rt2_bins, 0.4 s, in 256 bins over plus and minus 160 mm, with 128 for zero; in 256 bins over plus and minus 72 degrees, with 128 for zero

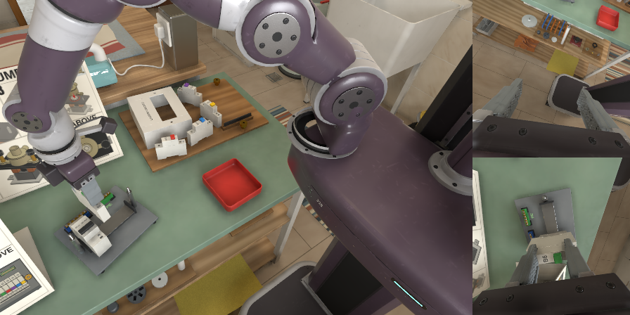R 455 -416 969, -2 0 -100, -31 95 0, 44. L 315 209 1030, 9 -63 -77, -98 -20 6, 94. Base. Camera 430 30 1489, -41 -52 -75, -82 57 5

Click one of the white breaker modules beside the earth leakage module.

0 129 130 73 129 129 130 162 128 128 128 128 128 128 0 128 128 128
